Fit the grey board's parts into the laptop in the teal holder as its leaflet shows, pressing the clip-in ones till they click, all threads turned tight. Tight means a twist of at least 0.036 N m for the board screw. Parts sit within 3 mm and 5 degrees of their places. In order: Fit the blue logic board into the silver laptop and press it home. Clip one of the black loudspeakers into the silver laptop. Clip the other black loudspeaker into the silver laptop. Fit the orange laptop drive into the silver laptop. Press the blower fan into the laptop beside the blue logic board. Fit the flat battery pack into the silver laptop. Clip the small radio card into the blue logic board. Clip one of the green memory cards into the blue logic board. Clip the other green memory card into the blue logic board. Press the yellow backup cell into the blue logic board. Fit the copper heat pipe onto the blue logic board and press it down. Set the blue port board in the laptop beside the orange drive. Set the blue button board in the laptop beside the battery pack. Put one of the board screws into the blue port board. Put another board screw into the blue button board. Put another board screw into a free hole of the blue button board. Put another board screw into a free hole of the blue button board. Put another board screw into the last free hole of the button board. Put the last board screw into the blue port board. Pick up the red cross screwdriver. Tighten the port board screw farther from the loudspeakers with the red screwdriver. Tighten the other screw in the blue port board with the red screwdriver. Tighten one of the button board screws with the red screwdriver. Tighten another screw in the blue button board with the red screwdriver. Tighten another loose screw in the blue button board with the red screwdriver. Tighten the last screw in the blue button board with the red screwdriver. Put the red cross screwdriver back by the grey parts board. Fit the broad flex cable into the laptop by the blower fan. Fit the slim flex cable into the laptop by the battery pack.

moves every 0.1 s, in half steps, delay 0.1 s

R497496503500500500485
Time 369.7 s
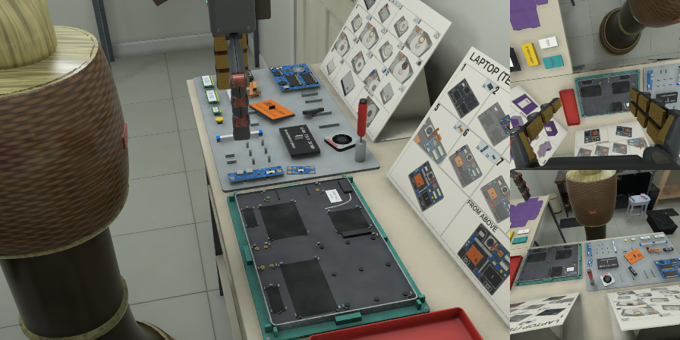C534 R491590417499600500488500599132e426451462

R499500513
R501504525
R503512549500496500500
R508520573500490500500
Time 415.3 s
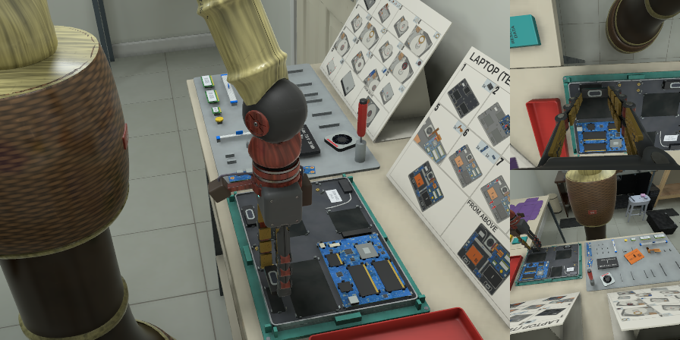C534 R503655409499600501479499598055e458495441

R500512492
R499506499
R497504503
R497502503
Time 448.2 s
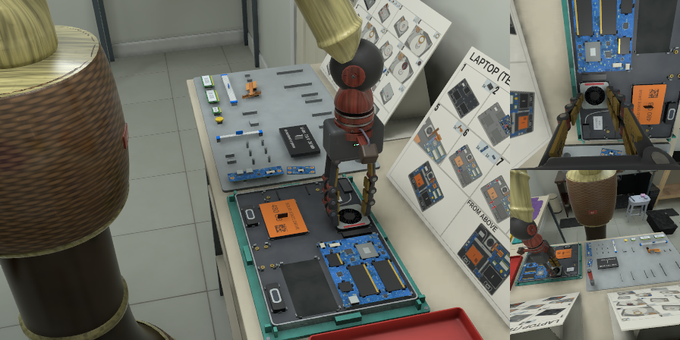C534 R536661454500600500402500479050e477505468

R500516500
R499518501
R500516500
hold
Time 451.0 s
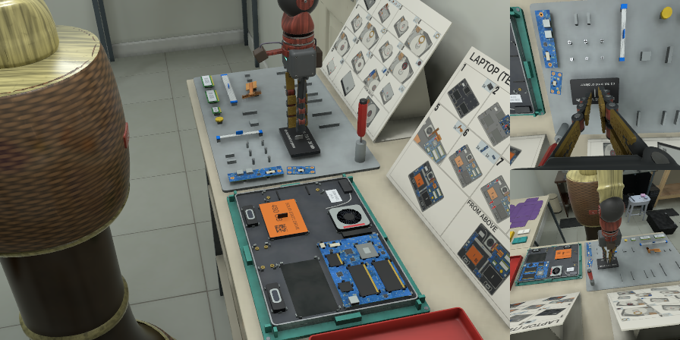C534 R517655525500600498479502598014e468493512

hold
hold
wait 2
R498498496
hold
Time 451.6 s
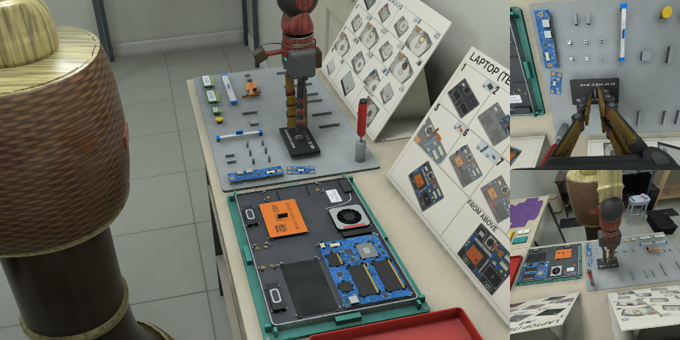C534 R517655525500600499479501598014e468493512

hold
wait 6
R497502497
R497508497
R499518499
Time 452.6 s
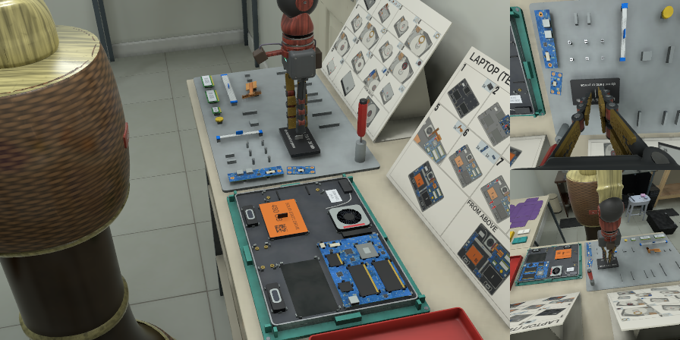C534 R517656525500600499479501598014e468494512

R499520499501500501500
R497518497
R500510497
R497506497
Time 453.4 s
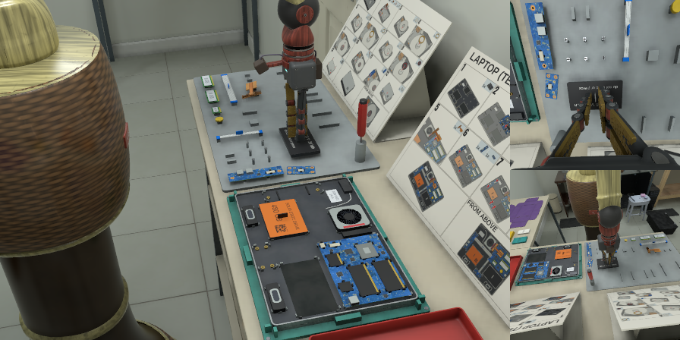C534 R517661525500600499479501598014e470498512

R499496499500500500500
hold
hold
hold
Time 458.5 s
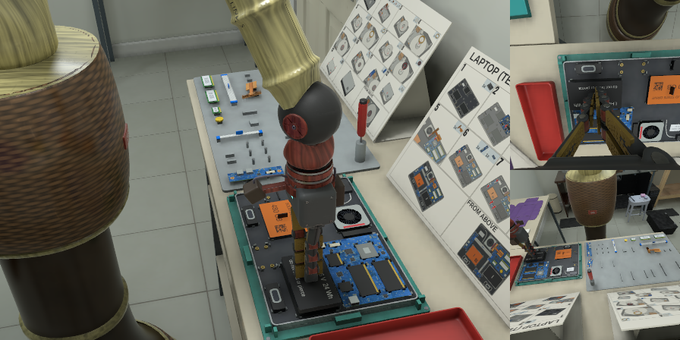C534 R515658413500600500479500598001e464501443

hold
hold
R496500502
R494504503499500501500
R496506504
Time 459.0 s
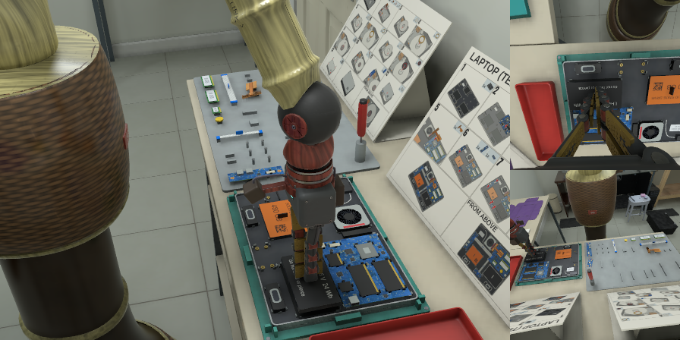C534 R515658413500600500479500598001e464501443

R496506504499500501500
R497504503
R497504503
R499502501
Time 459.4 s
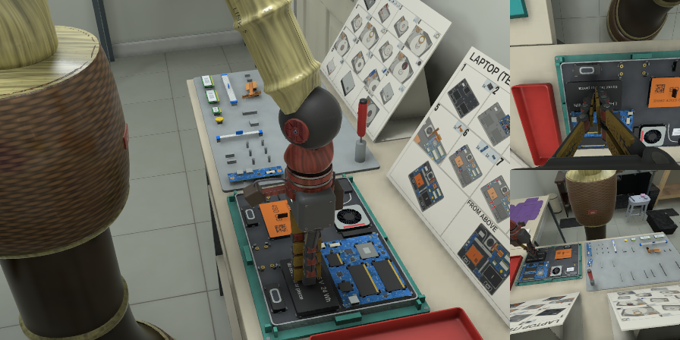C534 R515660413499600500478500598001e465502443

R497502500
R497506500
R499508501
R499512501
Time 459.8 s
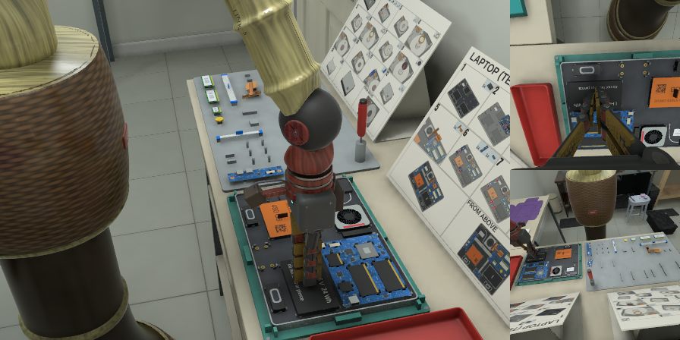C534 R515661413499600500478500598001e465503443

R499514501
R499518501
R499518501
hold
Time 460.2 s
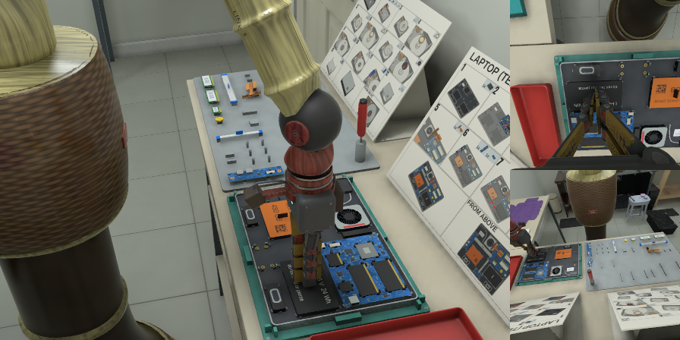C534 R515661413499600500479500598001e466504443

hold
R499512501500500500510
R499506501500500500506
R499504501
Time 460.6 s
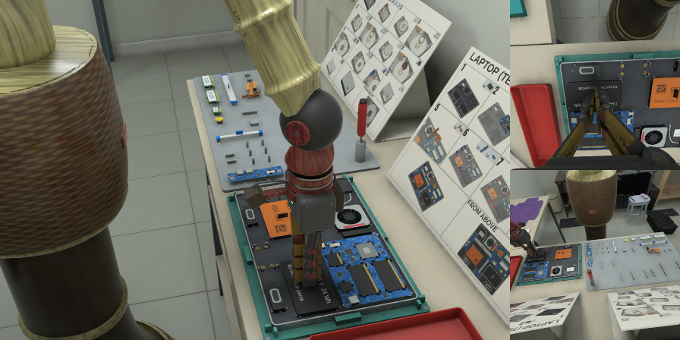C534 R515661413499600500479500598001e466504443

hold
hold
hold
hold
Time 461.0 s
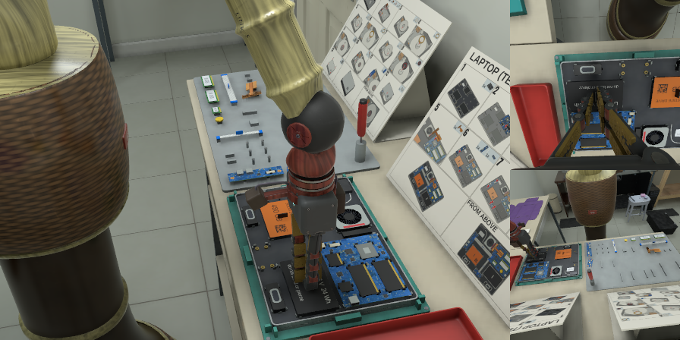C534 R515662413499600500478500598011e466504443

hold
R496486502500500500526
R493470507
R488456530
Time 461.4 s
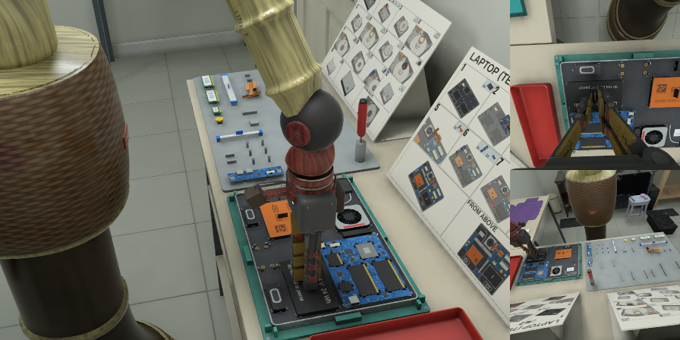C534 R515660413499600500478500598012e466503443

R478454564
R467464599501500499500
R461478620
R457490630501500499500
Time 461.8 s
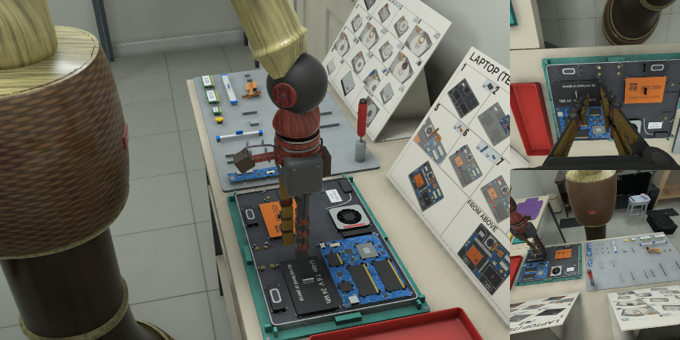C534 R510653428500600500479500598029e462493451

R458494631503500497500
R458498631503500497500
R457500633503500497500
R457498633504500496500
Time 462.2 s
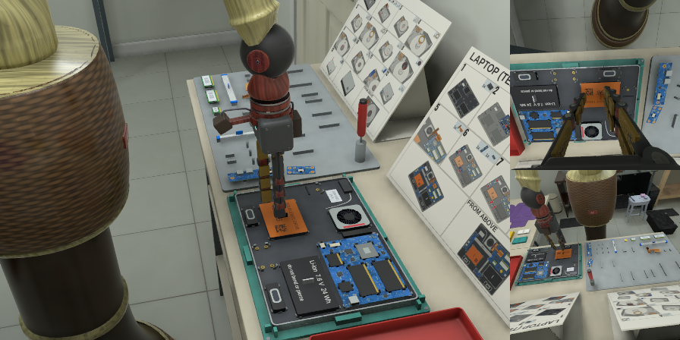C534 R502652455502600500478501598038e460487465

R457498633
R457498633506500497500
R458498634506500497500
R458498634504500496500
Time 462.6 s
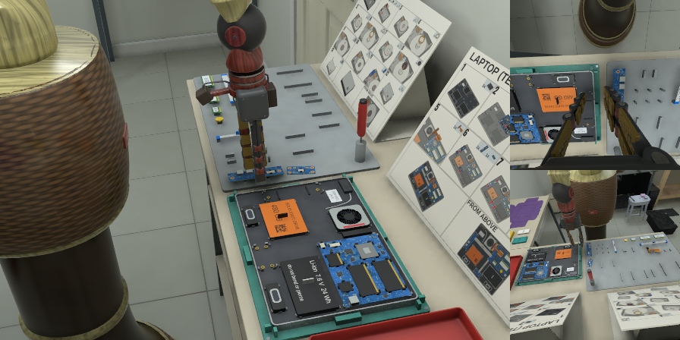C534 R494652482505600502479500598038e458483482

R458498634
R460496633506500497500
R460496633
R460496633506498497500
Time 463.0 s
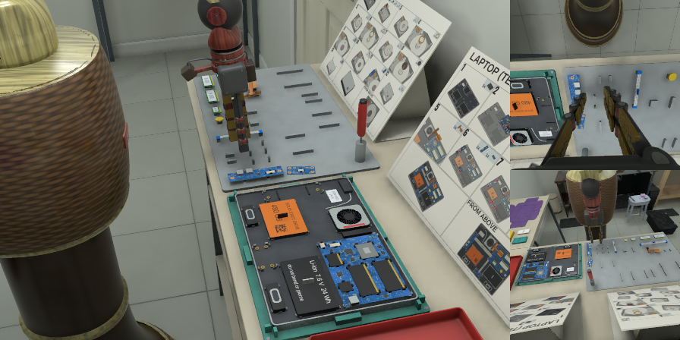C534 R485652510508600503479499598038e456481501

R460496633506498497500
R461496631506500497500
R461496631
R464498626504500498500
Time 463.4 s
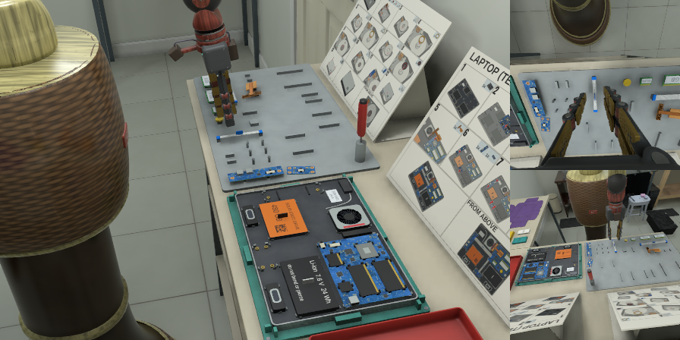C534 R476652536510599504478498598038e451481521

R468500615
R474502594504500498500
R479502574
R485504554
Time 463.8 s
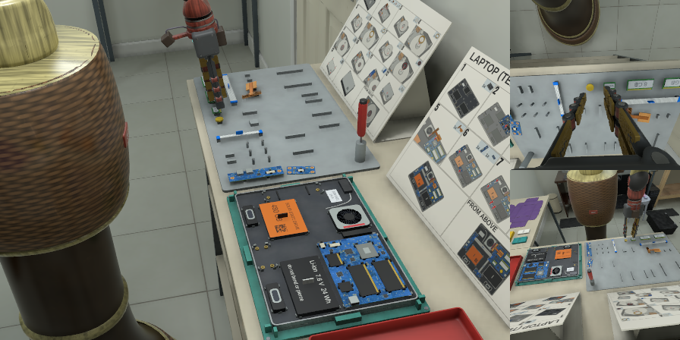C534 R470654558512599504479498598038e448481541

R491508538
R496510521
R500508508
R500504500
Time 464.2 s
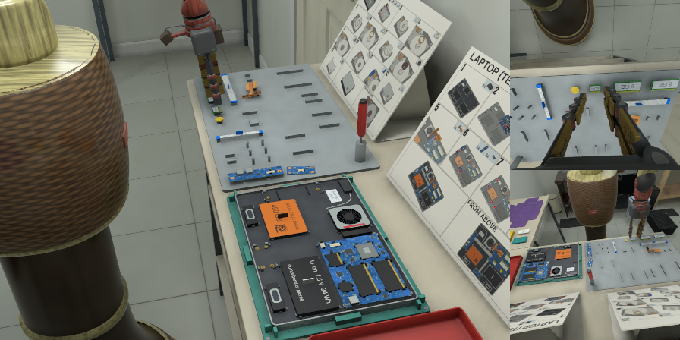C534 R469656565512599505479497598038e447483548

R499502499
R499498499
hold
hold
hold
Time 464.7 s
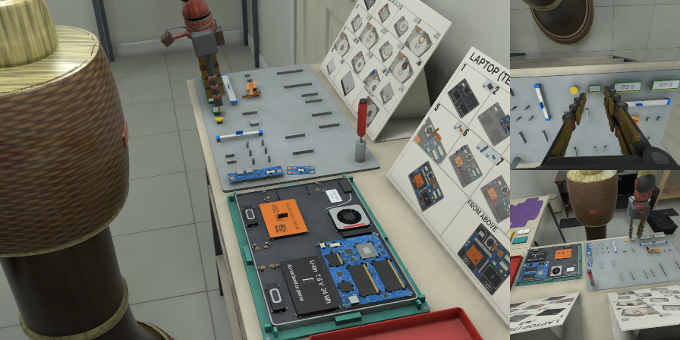C534 R469657565511599506478497598038e447484548

hold
hold
R498498493
R497500492
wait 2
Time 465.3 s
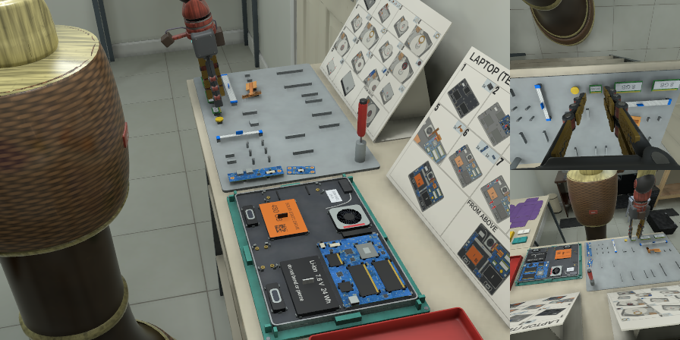C534 R469657565511599506479497598038e447484547

hold
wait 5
R500502497
R503510500
R504518501
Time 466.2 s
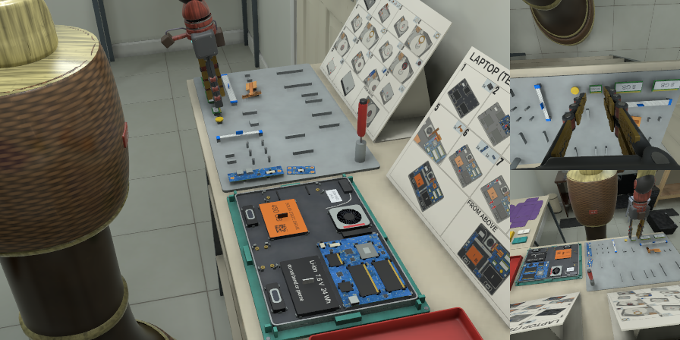C534 R469657565511599506478497598038e447485547

R504522501
R504518501
R501512499
R500506497
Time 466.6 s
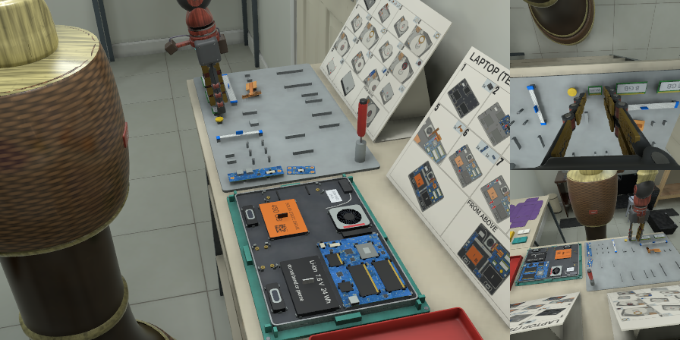C534 R470662566511599505478497598038e448489548

R498502496
R497500497
R499498499
hold
R498496496501500499488
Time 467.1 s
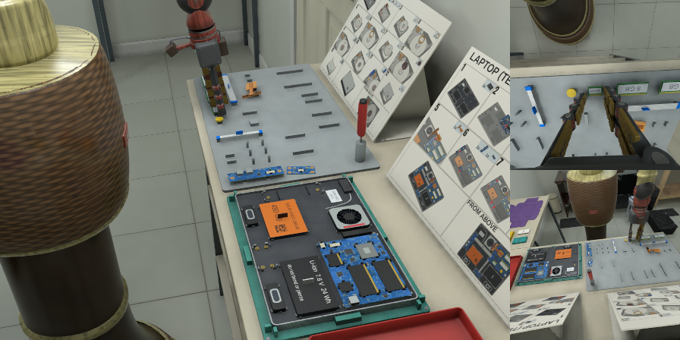C534 R470663565511599506478497598038e449491548

hold
R497496497
hold
hold
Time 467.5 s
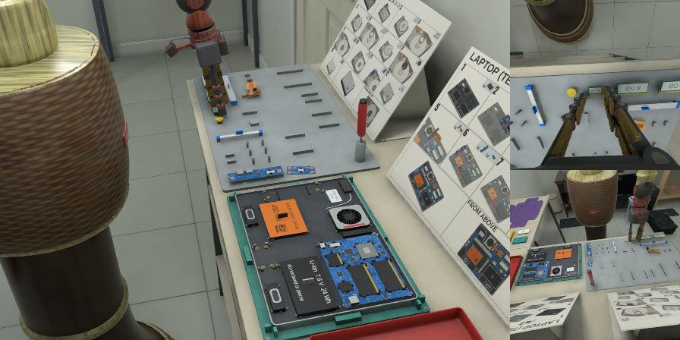C534 R470663565512599506478497598037e448491548

hold
hold
hold
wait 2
R498484496
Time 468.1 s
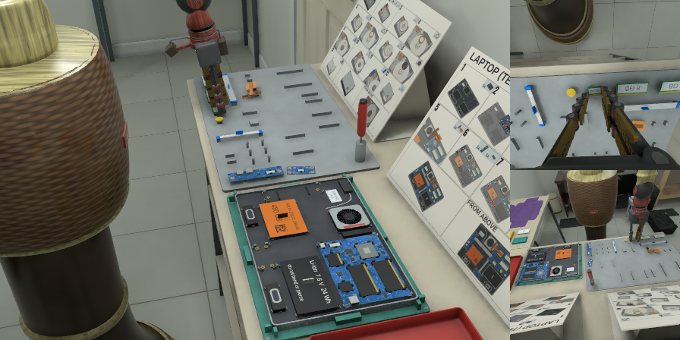C534 R470663566512599506478497598028e448491548

R500466492
R508452471
R518452443
R534462409
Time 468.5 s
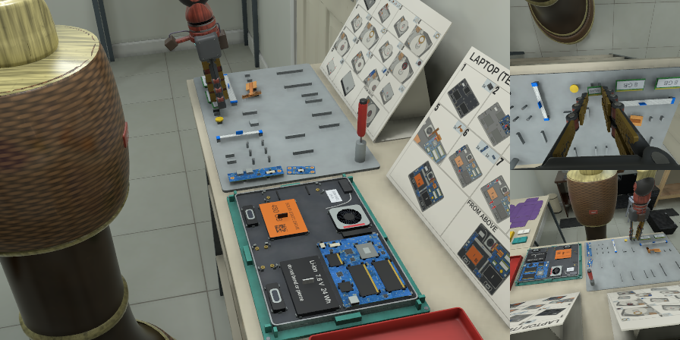C534 R471657564512599506478497598028e448485545

R546476384
R550488371
R552494370
R549498370
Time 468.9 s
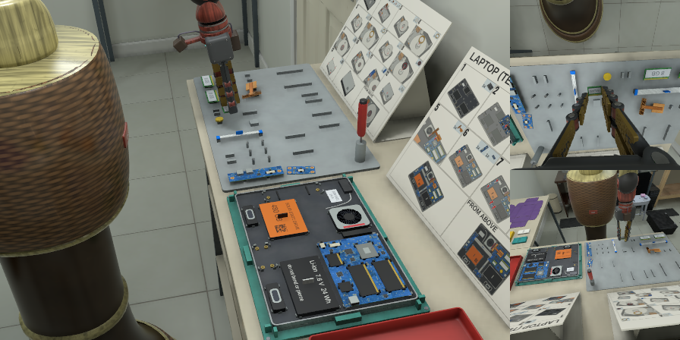C534 R480652543511599507478496598028e449481524

R549498370e529510411
R550500368
R552502370
R553500368
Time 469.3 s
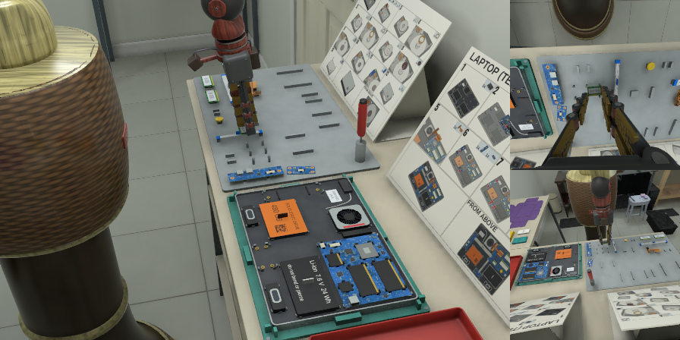C534 R491652517511599507478495597028e449484504

R550498368
R550498368
R552498370
R552498370
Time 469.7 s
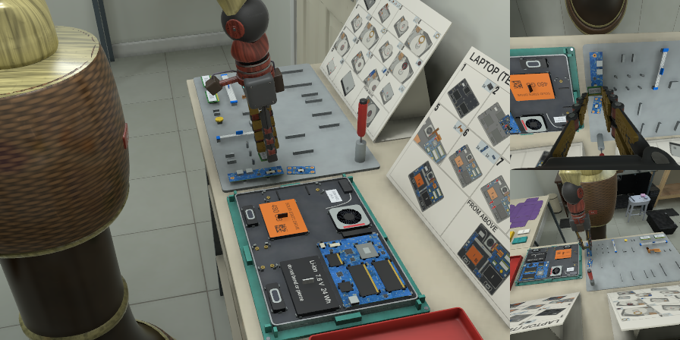C534 R502652490511599508478495597028e452486487

R552500370
R553500371
R553498374
R552498375
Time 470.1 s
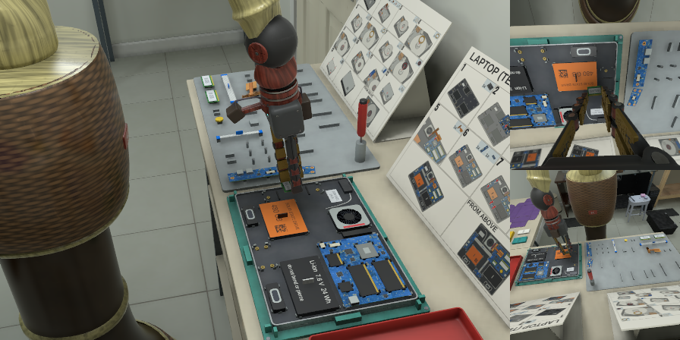C534 R513652464511599508478495597028e456491471

R549500381
R544502396
R537506414
R529510434
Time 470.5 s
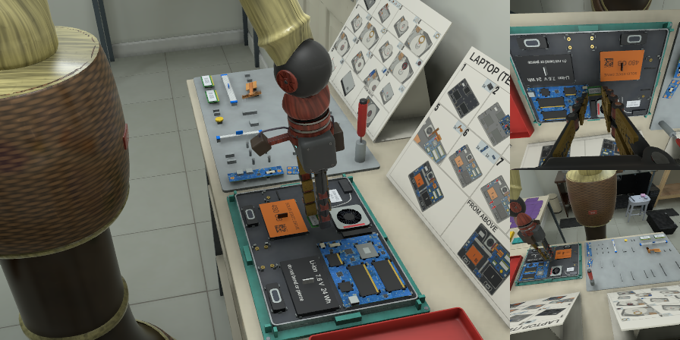C534 R523653439511599507478495598028e460497458

R521512451
R515514470
R509516484
R505512494
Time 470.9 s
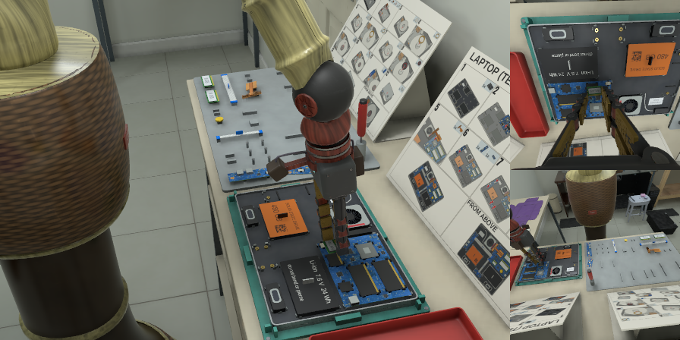C534 R528656428511599507478495598028e463503452

R501506499
R499502501
R497500503
hold
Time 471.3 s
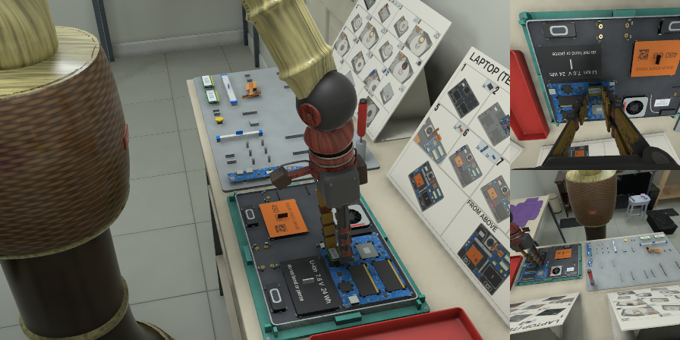C534 R529658427511599507479496598028e464505451

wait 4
R497496506
hold
hold
R497496503
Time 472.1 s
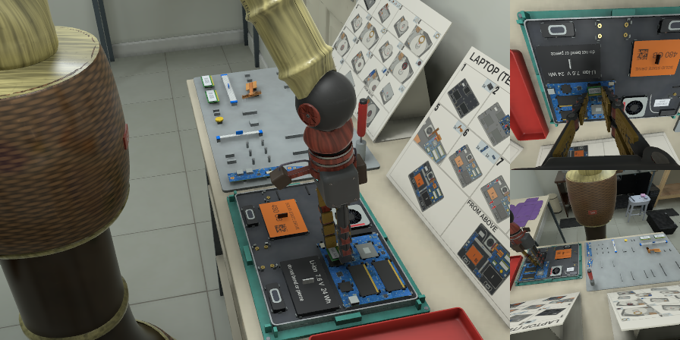C534 R529658428512599506479496598028e464505451

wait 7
R497498500500502500500
R496502499499504499500
R496504499497504500500
R497502500499504501500
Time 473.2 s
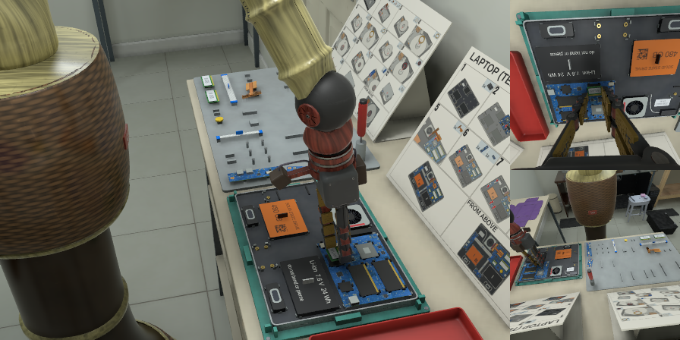C534 R529659427512599506480496598028e464505451

R499502501
R499502501
R499502501
R499502501
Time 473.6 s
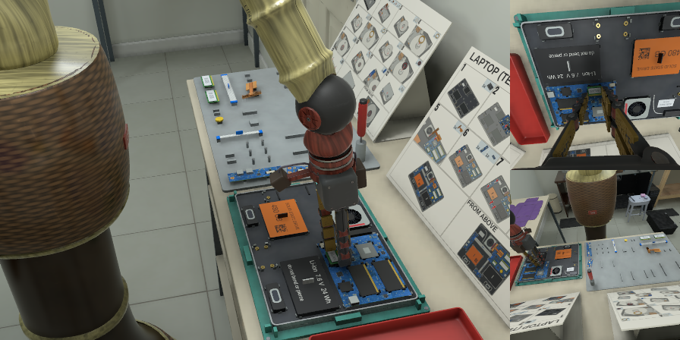C534 R529660427511599505482497598028e465506451

hold
hold
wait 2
R499498501499500499508
hold
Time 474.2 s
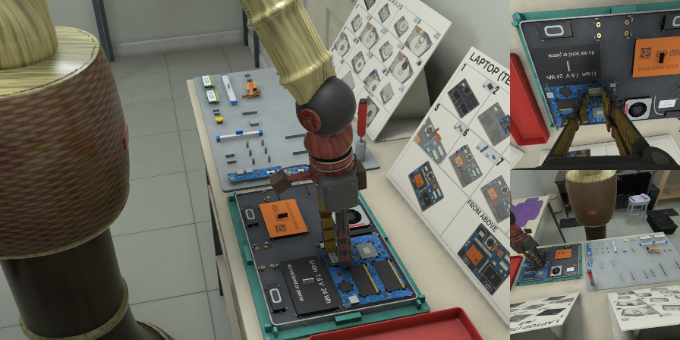C534 R529661427511599505482497598028e465507451

hold
hold
hold
hold
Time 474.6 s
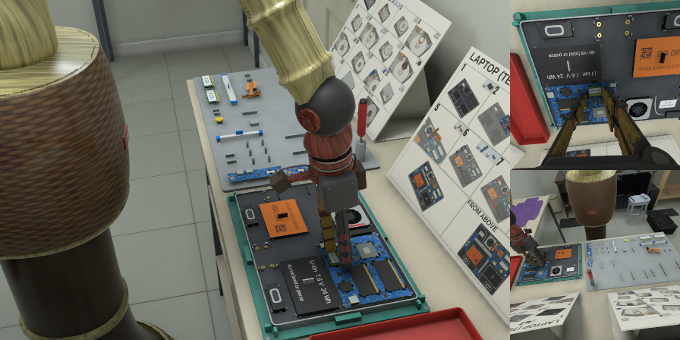C534 R529661427512599505482497598036e465507451

hold
hold
R497492503
R497488503500500500476
R496488502500500503500
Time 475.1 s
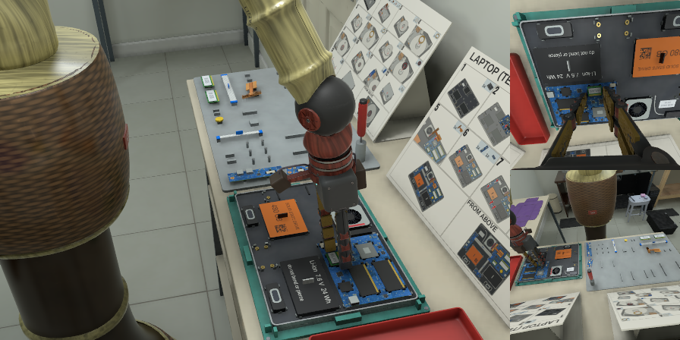C534 R529661427512599505482497598036e465507451

R492492500497498506500
R489496500495496511500
R486498500492496514500
R486498500492496514500
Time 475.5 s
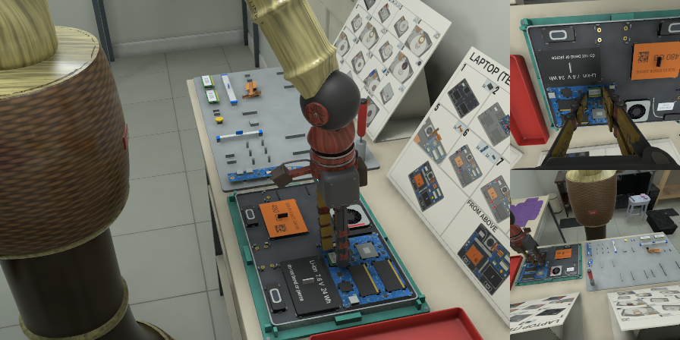C534 R528660427506600503480499598031e466506452

R489496500495498511500
R494498500
R496502502
R496506502
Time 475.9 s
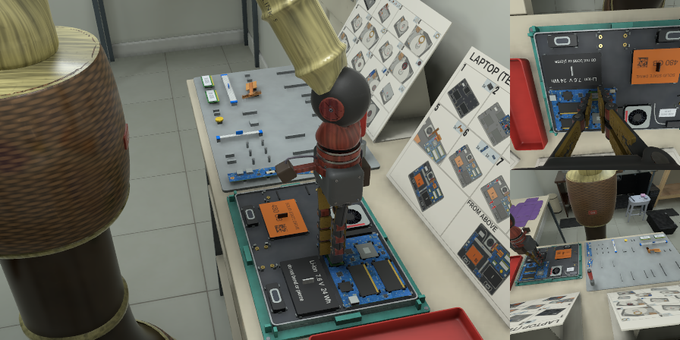C534 R526660427499600500479500598012e468507453

R499504501
R499504501
R499506501
R499506501
